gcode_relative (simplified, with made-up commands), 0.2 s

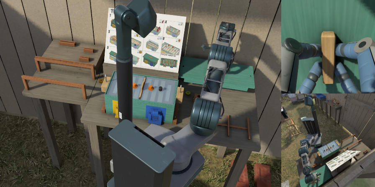R 704 175 95, 1 0 -100, 97 -26 1, 29, tips 0 -23 156, 25 0 156, 0 25 156, -23 0 156. Base. Camera -606 -363 1223, 54 45 -70, 66 -75 2

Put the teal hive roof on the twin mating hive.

G91 G1 X-24.2 Y-18.0 Z24.2 A0.0 B0.0 C0.0 S14.5
